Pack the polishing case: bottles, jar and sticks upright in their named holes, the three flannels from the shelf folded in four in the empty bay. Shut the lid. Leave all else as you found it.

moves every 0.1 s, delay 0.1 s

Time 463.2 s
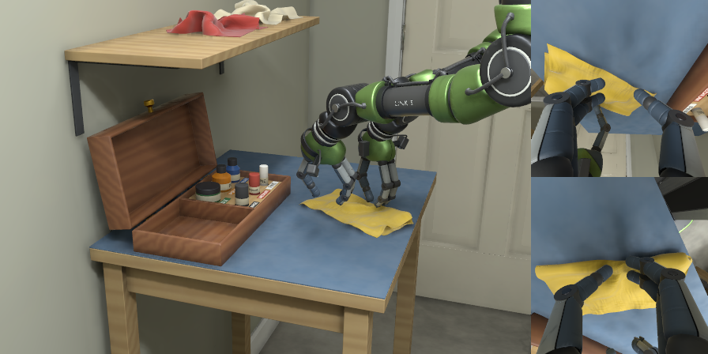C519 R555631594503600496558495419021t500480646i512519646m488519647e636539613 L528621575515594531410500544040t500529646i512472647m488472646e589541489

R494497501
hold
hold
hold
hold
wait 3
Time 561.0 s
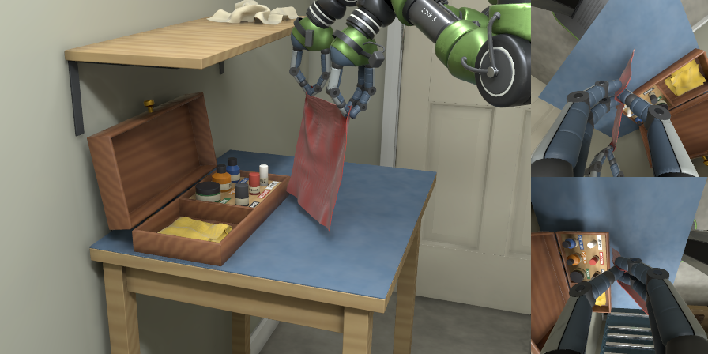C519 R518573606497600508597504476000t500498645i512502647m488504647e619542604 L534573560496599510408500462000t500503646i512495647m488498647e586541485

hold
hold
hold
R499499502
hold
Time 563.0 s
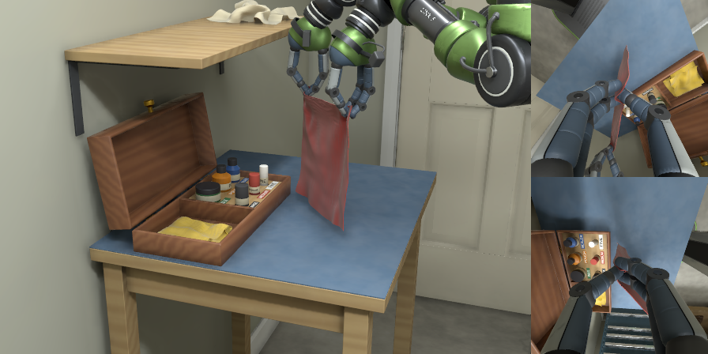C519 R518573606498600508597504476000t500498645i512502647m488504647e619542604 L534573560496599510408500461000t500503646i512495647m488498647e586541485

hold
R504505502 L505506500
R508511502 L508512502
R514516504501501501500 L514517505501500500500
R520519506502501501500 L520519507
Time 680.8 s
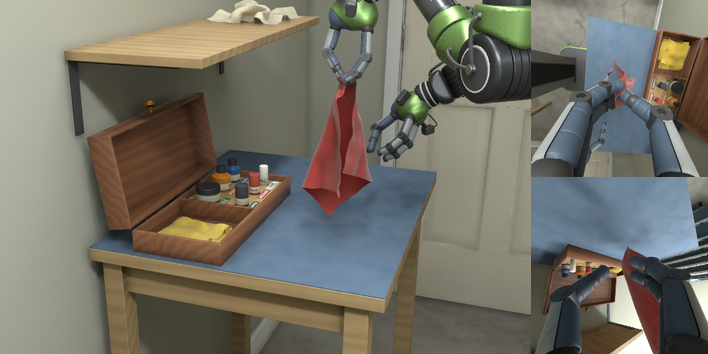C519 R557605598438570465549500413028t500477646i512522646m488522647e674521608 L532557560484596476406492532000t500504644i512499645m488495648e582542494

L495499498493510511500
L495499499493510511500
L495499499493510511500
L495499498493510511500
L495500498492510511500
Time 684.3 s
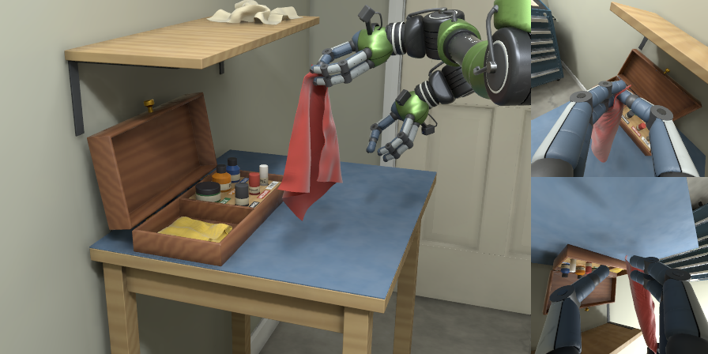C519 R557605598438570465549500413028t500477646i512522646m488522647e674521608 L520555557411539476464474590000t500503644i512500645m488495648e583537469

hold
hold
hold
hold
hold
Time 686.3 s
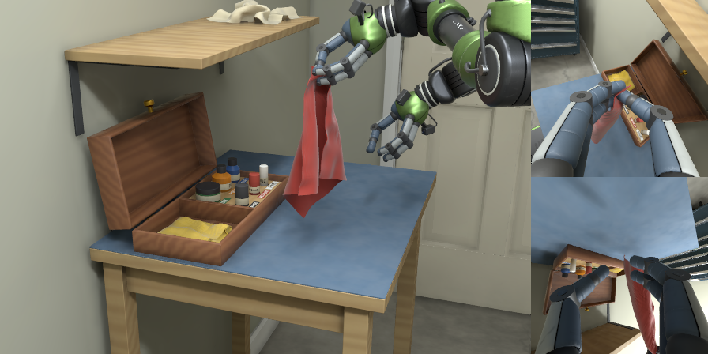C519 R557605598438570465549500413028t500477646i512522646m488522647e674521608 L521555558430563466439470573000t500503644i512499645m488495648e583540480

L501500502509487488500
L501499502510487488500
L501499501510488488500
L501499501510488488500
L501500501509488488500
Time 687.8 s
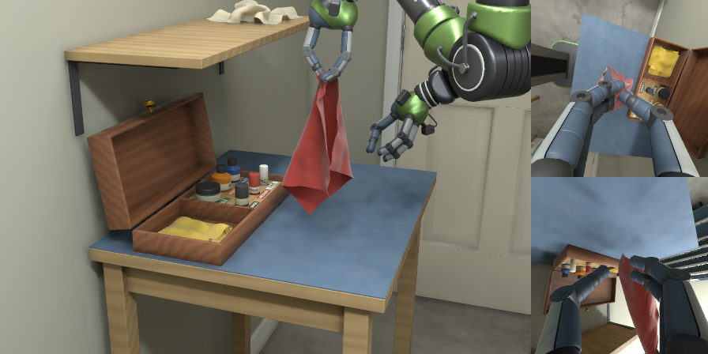C519 R557605598438570465549500413028t500477646i512522646m488522647e674521608 L523557561490598480401492514000t500503644i512499646m488496647e580542500

L499502501511484496500
L499502501511483496500
L499502501510483496500
L498502501510483496500
L499502502510484496500
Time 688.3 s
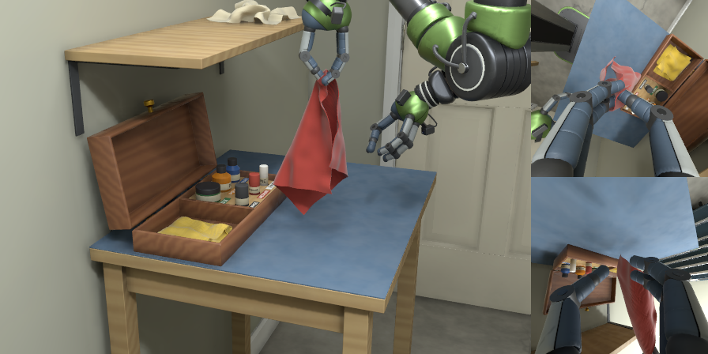C519 R557605598438570465549500413028t500477646i512522646m488522647e674521608 L523558562499600495401498488000t500503644i512498646m488497647e579542500

L499502502511484496500
L499502501511484496500
L499502501511484496500
L499502501510484496500
L499503501510484495500
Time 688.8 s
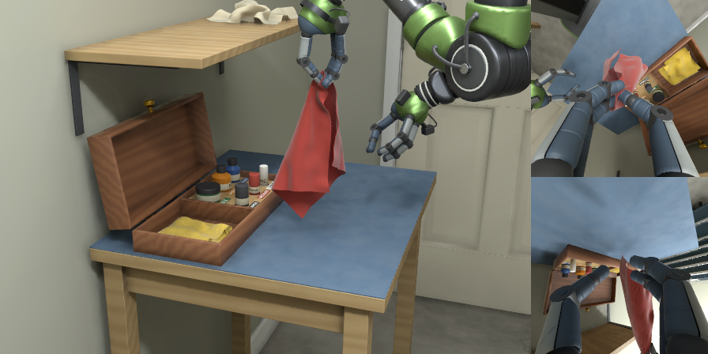C519 R557605598438570465549500413028t500477646i512522646m488522647e674521608 L522559563504599512407508465000t500503644i512498646m488497647e580542500

L499503501510483496500
L499503501511483496500
L500502501510483496500
L500502500510483497500
L500502501510483498500
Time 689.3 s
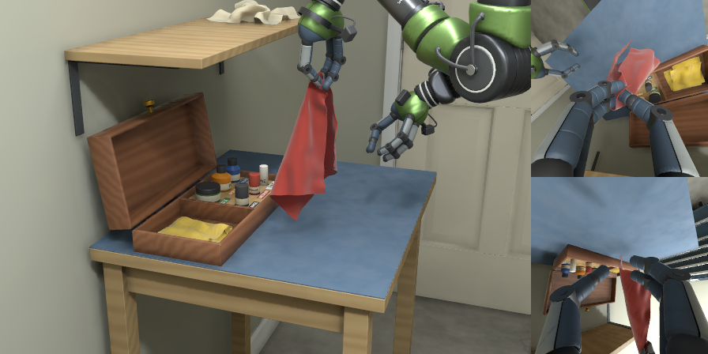C519 R557605598438570465549500413028t500477646i512522646m488522647e674521608 L522560564505596528419520445000t500503644i512498646m488497647e581542498

L500503501509483499500
L500503501509482499500
L500503501509482499500
L500502502509482499500
L500502502509482499500
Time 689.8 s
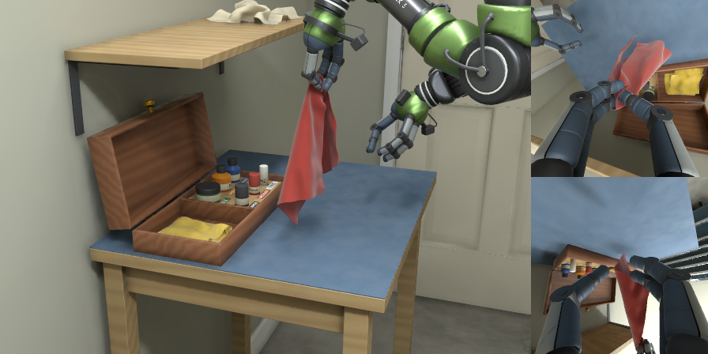C519 R557605598438570465549500413028t500477646i512522646m488522647e674521608 L521561565497591541436530429000t500503644i512498646m488498646e584542495

L501502501509482499500
L501503501509482499500
L500503501509482499500
L500503502508482499500
L500502502508482499500
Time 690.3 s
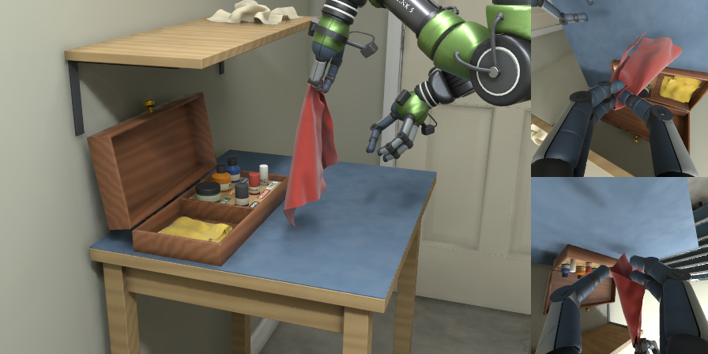C519 R557605598438570465549500413028t500477646i512522646m488522647e674521608 L521562567485585551457541419000t500503644i512498646m488498646e587541491

L501502502509483499500
L501503502509483499500
L501503502509483499500
L500502502508483499500
L500502502507485499500
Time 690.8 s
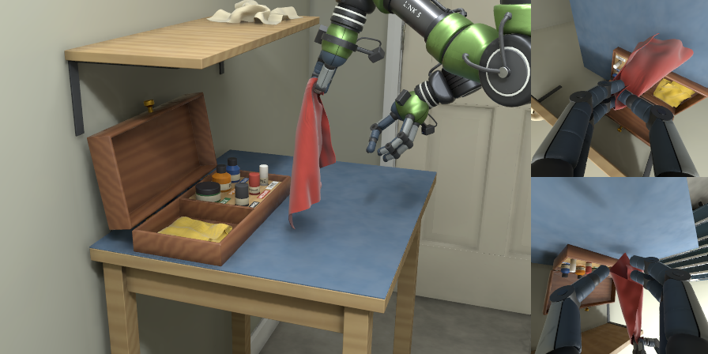C519 R557605598438570465549500413028t500477646i512522646m488522647e674521608 L521563568473578556479552417000t500503644i512498646m488498646e589541488

L500502501506487499500
L500502501505490500500
hold
hold
hold
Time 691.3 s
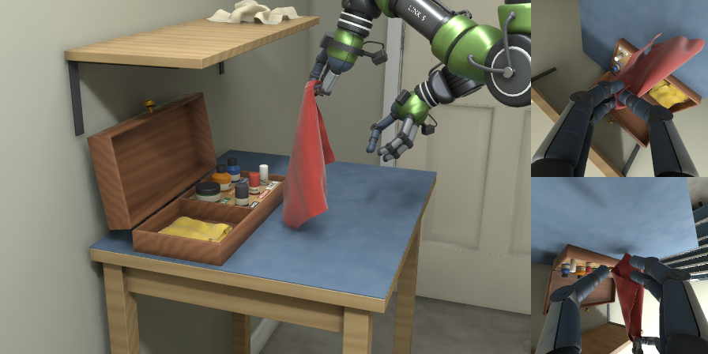C519 R557605598438570465549500413028t500477646i512522646m488522647e674521608 L521564568465575556491557418000t500503644i512498646m488498646e590540486

hold
hold
hold
hold
hold
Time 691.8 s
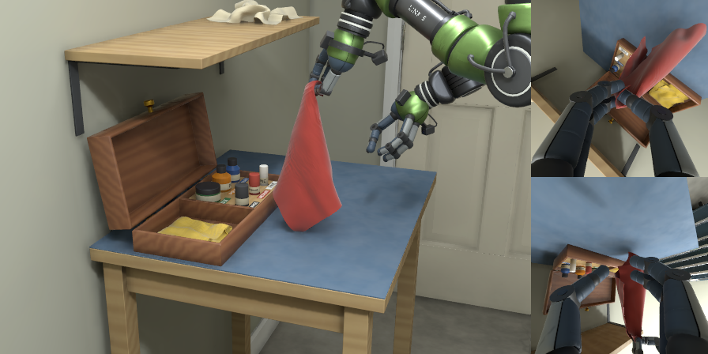C519 R557605598438570465549500413028t500477646i512522646m488522647e674521608 L521564568465575556491557418000t500503644i512498646m488498646e590540486

hold
hold
hold
hold
hold
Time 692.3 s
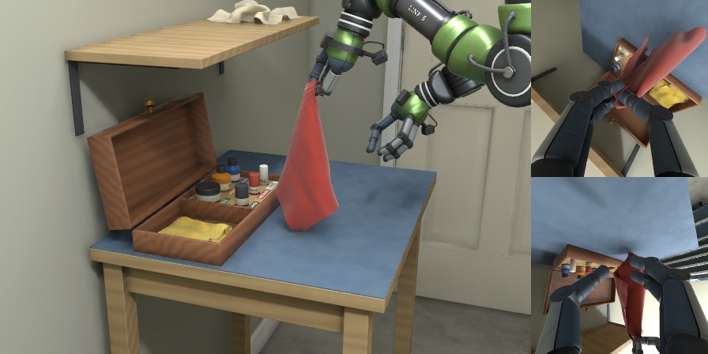C519 R557605598438570465549500413028t500477646i512522646m488522647e674521608 L521564568465575556491557418000t500503644i512498646m488498646e590540486

hold
hold
hold
hold
hold
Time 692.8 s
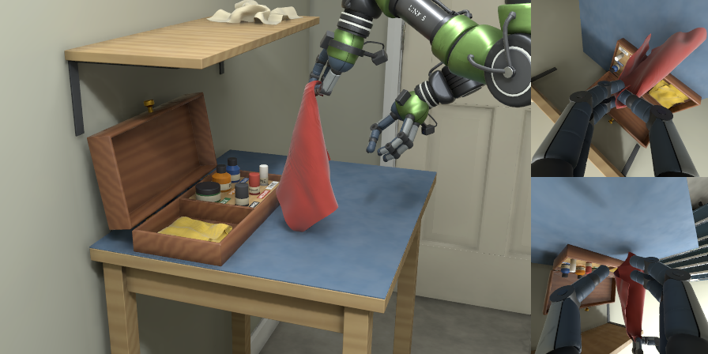C519 R557605598438570465549500413028t500477646i512522646m488522647e674521608 L521564568465575556491557418000t500503644i512498646m488498646e590540486

hold
hold
hold
hold
hold
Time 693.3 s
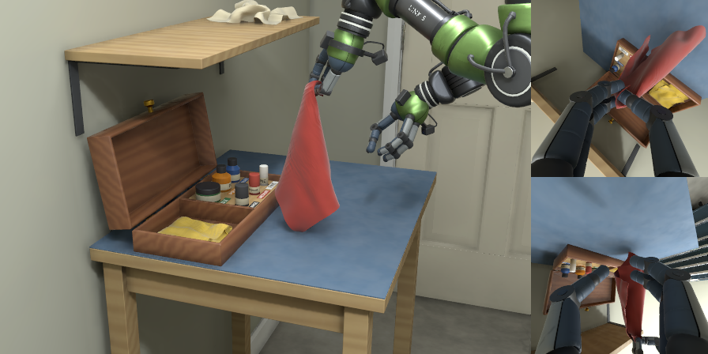C519 R557605598438570465549500413028t500477646i512522646m488522647e674521608 L521564568465575556491557418000t500503644i512498646m488498646e590540486

hold
hold
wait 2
R499501495500499500500
R498502489
R497502483500498501500
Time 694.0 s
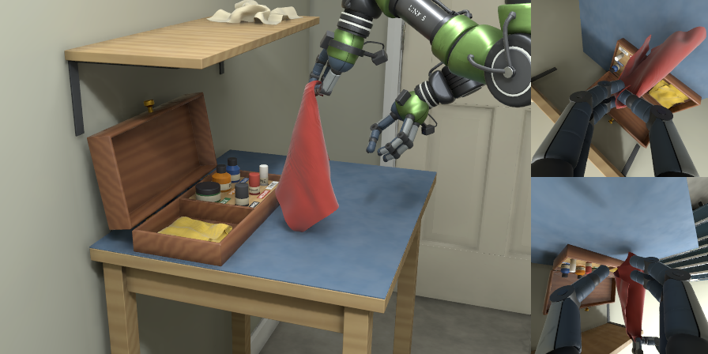C519 R557605597438570464550500413028t500477646i512522646m488522647e673521612 L521564568465575556491557418000t500503644i512498646m488498646e590540486

R496503480499497501500
R496503478499497501500
R496503477500497501500
R497503477500497501500
R497503479
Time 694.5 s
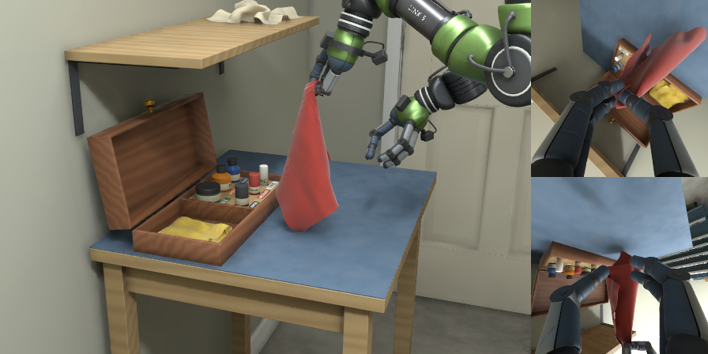C519 R555606589438569461553500415028t500477646i512522646m488522647e662524632 L521564569465575556491557418000t500503644i512498646m488498646e590540486

R497503483500498500500
R498502487
R499501492500499500500
R500500495
hold
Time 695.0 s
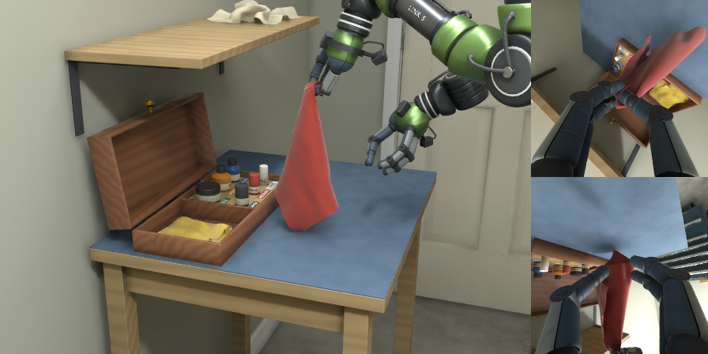C519 R554607583439568460555500417028t500477646i512522646m488522647e656526637 L521564568465575556491557418000t500503644i512498646m488498646e590540486

hold
hold
hold
hold
hold
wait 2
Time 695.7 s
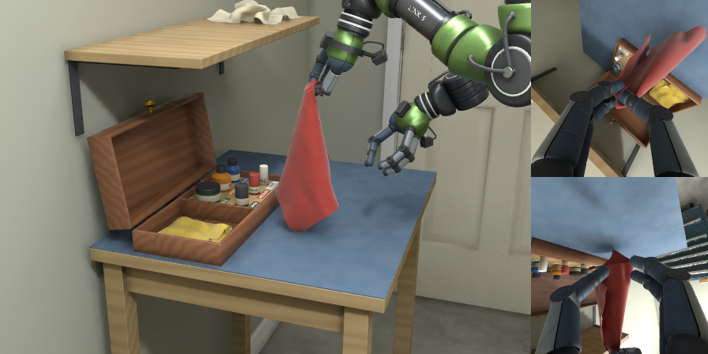C519 R554607582439568460555500417028t500477646i512522646m488522647e655526637 L521564568465575556491557418000t500503644i512498646m488498646e590540486

R497498498500502500500t500503500i500498500m500498500
R493497496500504501500t500504500i500496500m500495500
R489495495499507501500t500504500
R486495494499508501500t500503499i500499500m500498500
R485494493500509501500t500508497i500495498m500494498
R484494493500510501500t500502500i500499500m500498500
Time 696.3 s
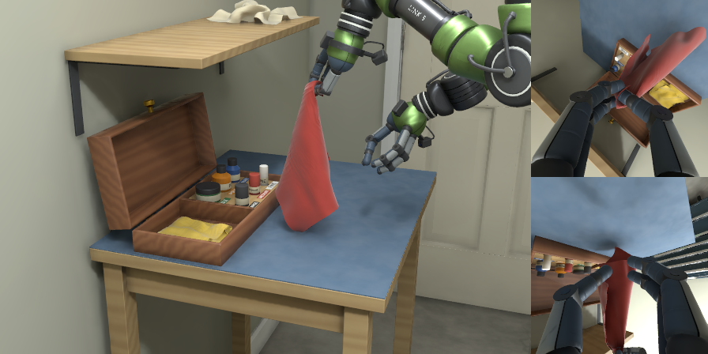C519 R550606581435567464548500413020t500482645i512519646m488518646e650528637 L521564569465575556491557418000t500503644i512498646m488498646e590540486

R484494493500510501500t500505499i500496499m500496499
R484494494500510501500t500496501i500501501m500502501
R484494494500510501500t500496501
R484494494500511502500i500501501
R484493493499511502500
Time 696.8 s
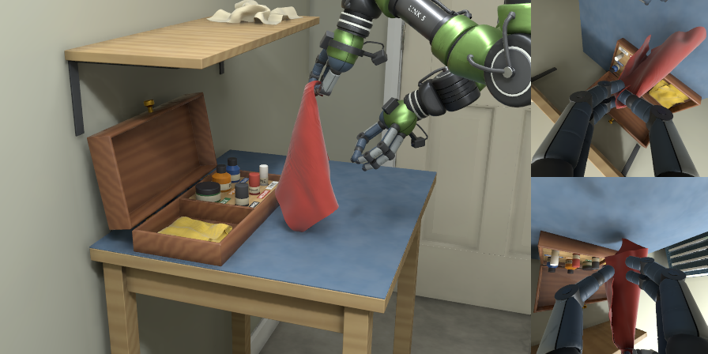C519 R543603579430566474535500406018t500482645i512517646m488517646e642533633 L521564568465575556491557418000t500503644i512498646m488498646e590540486

R484493493499510501500
R484495495500509501500
R483496496500508501500
R482497498500506501500
R482498499
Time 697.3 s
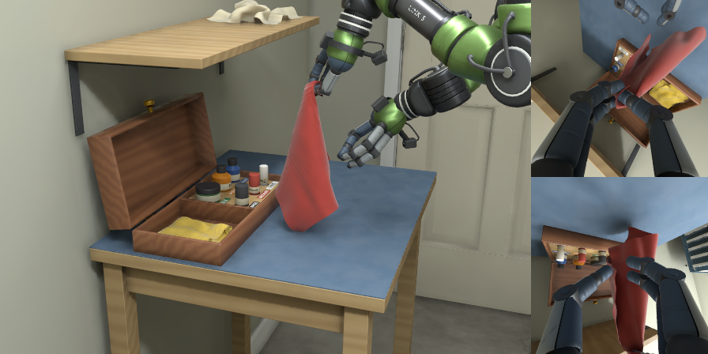C519 R535601576425564484521500402019t500481645i512517646m488517647e636536626 L521564568465575556491557418000t500503644i512498646m488498646e590540486

R483500501500502500500
R483500501500502500500
R484500501500502500500
R485500502
R488500501500501500500
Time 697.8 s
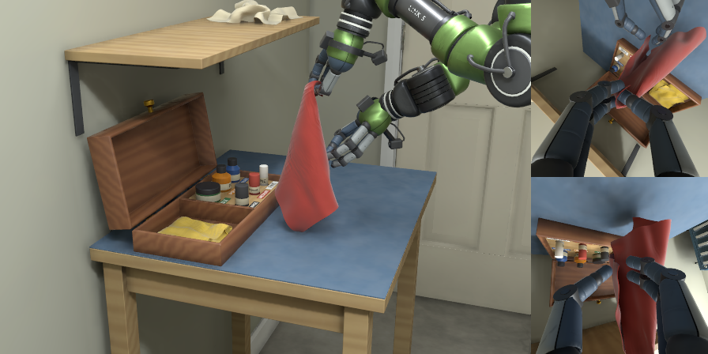C519 R528601577425564486518500402019t500481645i512517646m488517647e634538621 L521564568465575556491557418000t500503644i512498646m488498646e590540486

R491500501500501500500
R495500500
hold
hold
R500499500
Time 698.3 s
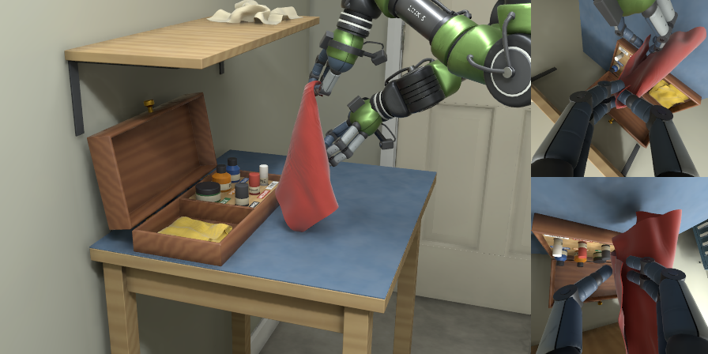C519 R524601577425564487517500401019t500481645i512517646m488517647e633539619 L521564568465575556491557418000t500503644i512498646m488498646e590540486

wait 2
Rt500505500i500495500m500495500
hold
Rt500505500i500495500m500495500
Rt500505500i500495500m500495500
Rt500505500i500495500m500495500
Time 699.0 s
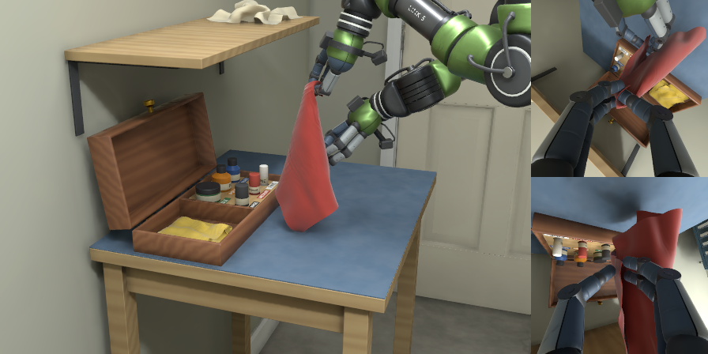C519 R524601577425564487517500401007t500487645i512512647m488512647e633539619 L520564568465575556491557418000t500503644i512498646m488498646e590540486

Rt500505500i500495500m500495500
Rt500505500i500495500m500495500
Rt500505500i500495500m500495500
Rt500505500i500495500m500495500
Rt500506500i500494500m500494500
Rt500503499i500497499m500497499
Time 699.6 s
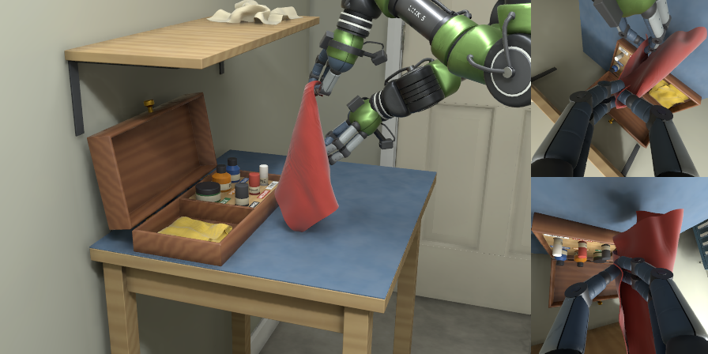C519 R524601577425564487517500401000t500493647i512506648m488506648e633539619 L521564568465575556491557418000t500503644i512498646m488498646e590540486

Rt500514493i500488495m500488495
Rt500525485i500480489m500480489
Rt500531480i500474486m500475486
Ri500475486
hold
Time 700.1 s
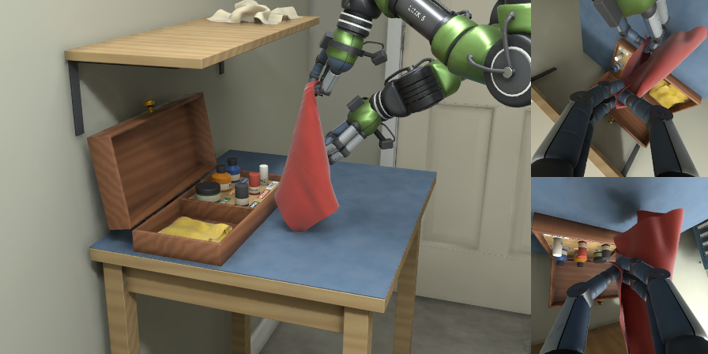C519 R524601577425564487517500401000t500495646i512504647m488504647e633539619 L521564568465575556491557418000t500503644i512498646m488498646e590540486

hold
hold
hold
hold
hold
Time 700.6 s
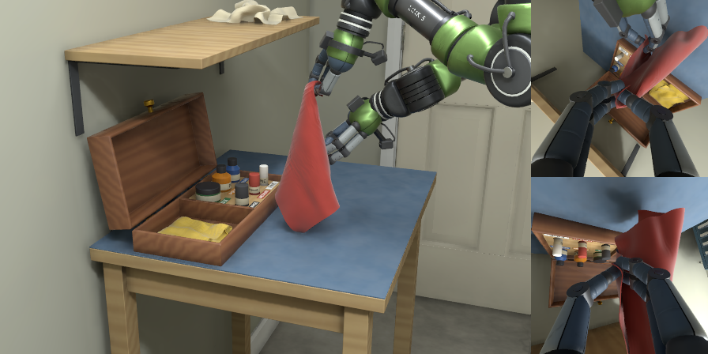C519 R524601577425564487517500401000t500495646i512504647m488504647e633539619 L521564568465575556491557418000t500503644i512498646m488498646e590540486

hold
hold
hold
hold
hold
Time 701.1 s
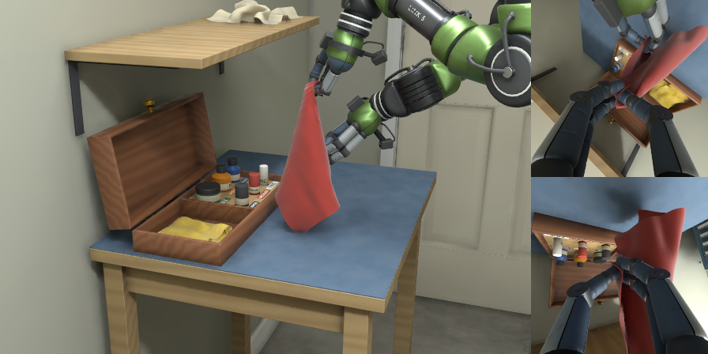C519 R524601577425564487517500401000t500495646i512504647m488504647e633539619 L521564568465575556491557418000t500503644i512498646m488498646e590540486

hold
R501498503501498499500 L501499498499501500500
R501495506501495497500 L502499497498504500500
R502493511502492495500 L502499496496507500500
R502491514502490494500 L502500495495509501500
R502490515502490493500 L502500494494510501500
R501488515503489493500 L502500494494510501500
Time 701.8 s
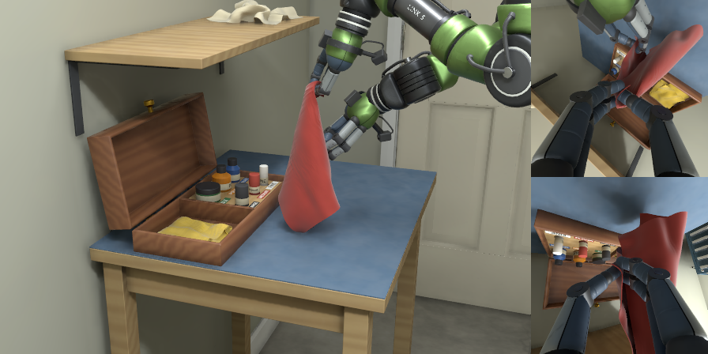C519 R525599581430569482526501404000t500495646i512504647m488504647e639537618 L521564567470578555483553417000t500503644i512498646m488498646e590540486

R501488515503489493500 L503500493493510501500
R501489516503489493500i500477487 L502500494493510501500
R501489515503489493500 L502500494493510501500
R501489515503489493500 L502499494494511500500
R500488514504489493500 L503500494494511500500
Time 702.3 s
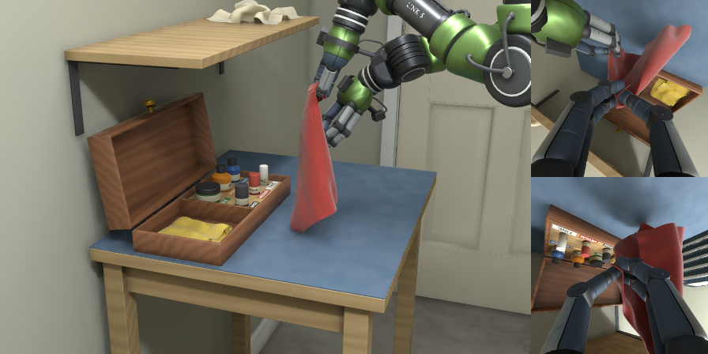C519 R525594587442577474542501409000t500495646i512503647m488504647e645536614 L522565564477583551470544416000t500503644i512499646m488498647e589541487

R499488513504489493500 L503500494494511501500
R498489512505489493500 L503500494494510501500
R498489511505489493500 L503500494494510501500
R498489509506489494500 L503500495493510501500
R497489509506489494500 L503501496493510501500
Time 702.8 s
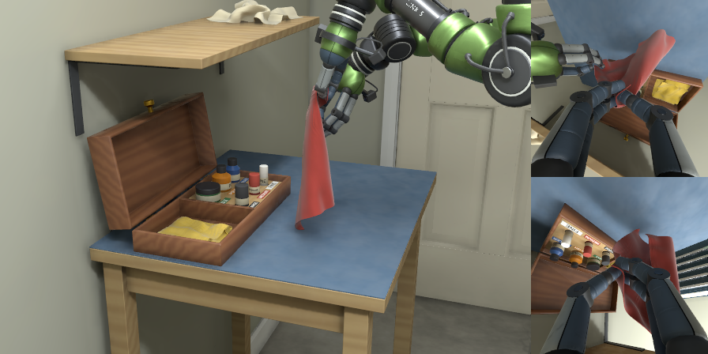C519 R525590593455585471556501417000t500495646i512503647m488504647e644537608 L523565562485587547456537418000t500503644i512499646m488497647e589541487

R497489509506490494500 L504502498493510501500
R497489509506490493500 L505502498493510502500
R498489508506490493500 L506502499493511502500
R497489508506489493500 L506503499493511502500
R497489508506489493500 L506503499494510502500
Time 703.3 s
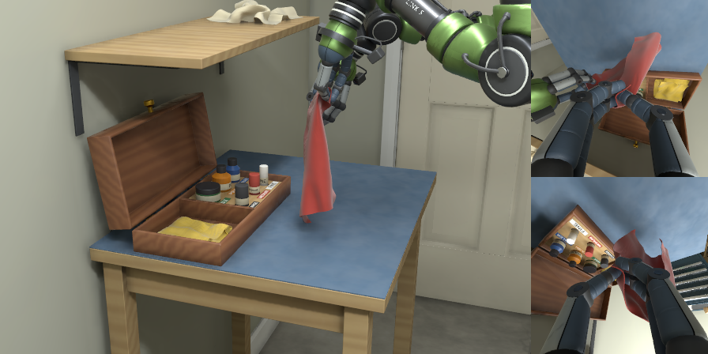C519 R523585597468591473569502427000t500495646i512503646m488504647e638539605 L525566561490591539443527422000t500503644i512499646m488497647e588541488

R497489508507489493500 L506503499494510502500
R497489508507490493500 L505503499493510502500
R497489508506490494500 L506503500493510502500
R497490508507490494500 L506503500493510502500
R497491506507489495500 L506503500493510501500
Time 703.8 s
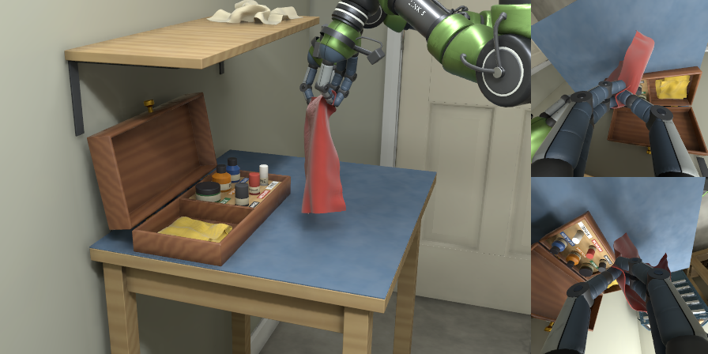C519 R522581601481596478579501439000t500495646i512503646m488504647e631540604 L527567561492595531431518429000t500503644i512499645m488497647e587541488

R497491505508490495500 L506503500494510501500
R497492504508490496500 L506503500494510502500
R497492503509490497500t500528482 L507503500494511502500
R497493502509490497500 L507504500494511502500
R497493502509490498500 L507504500494511501500
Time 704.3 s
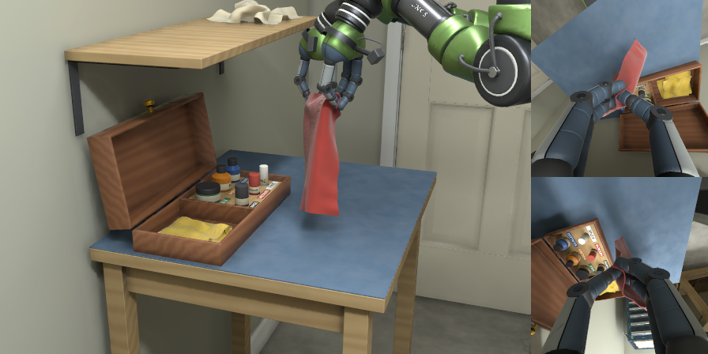C519 R520578603490599488588503452000t500495646i512503646m488504647e625541604 L529569561495597523421509440000t500503644i512499645m488497647e587541487

R497493502509490498500 L508505500494511501500
R497493503509490498500 L508505500494511501500
R497493503509490497500 L508505500494510501500
R497494502509491497500 L507505501495510501500
R497494502508491498500 L506504500495509501500
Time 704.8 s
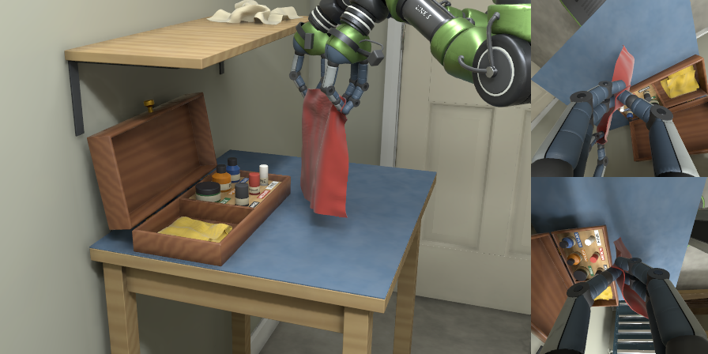C519 R519575605495600500594505467000t500495646i512502646m488503647e621542604 L532571561496599514412503453000t500503643i512499645m488496647e586541487

R498495501506493498500 L506503500496508501500
R499496501505494499500 L505502500497506501500
hold
hold
L502500500
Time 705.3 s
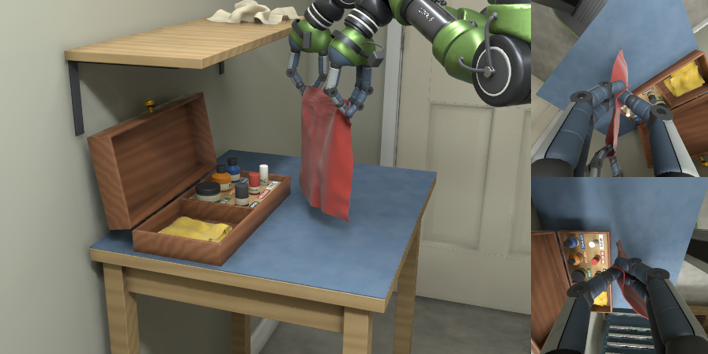C519 R518573605496600508597505476000t500496646i512502646m488503647e620542604 L534573561496599510408500461000t500503643i512499645m488496647e586541486

hold
hold
hold
hold
hold
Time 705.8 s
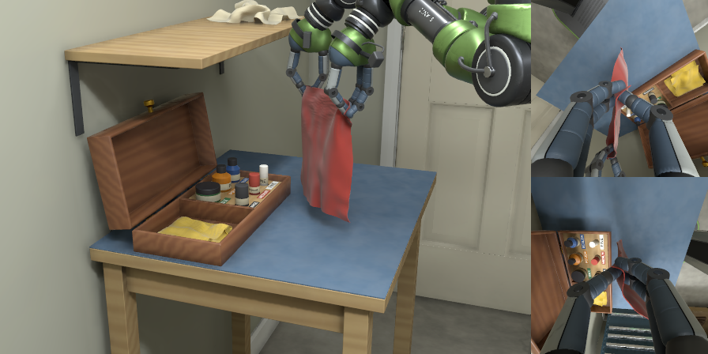C519 R518573605496600508597506476000t500496646i512502646m488503647e620542604 L534573561496599510408500461000t500503643i512499645m488496647e586541486

R502499500 L502499499
R503499500
hold
hold
hold
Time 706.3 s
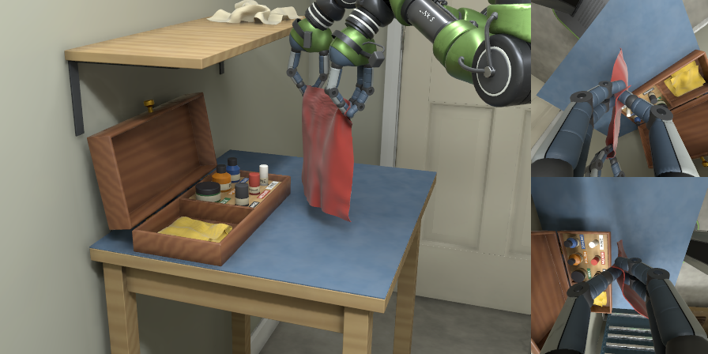C519 R518573606496600508597506476000t500496646i512502646m488503647e620542604 L534573561496599510408500461000t500503643i512499645m488496647e586541486

L501500499
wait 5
R502503501 L504503499
R504508503 L507508499
R509512506 L511512499
R513514507501500500500 L514515500
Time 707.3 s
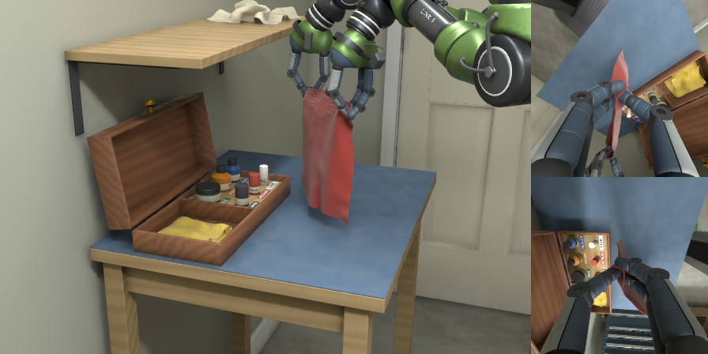C519 R519575606496600508597505476000t500496646i512502646m488503647e622542604 L535575561496599510408500461000t500503643i512499645m488496647e586541485

R516515508 L517515502501500500500
R518515508502501500500 L519515503
R518514508 L520514504502501500500
R519513507502501501500 L520513505
R519513507 L520513505502500501500
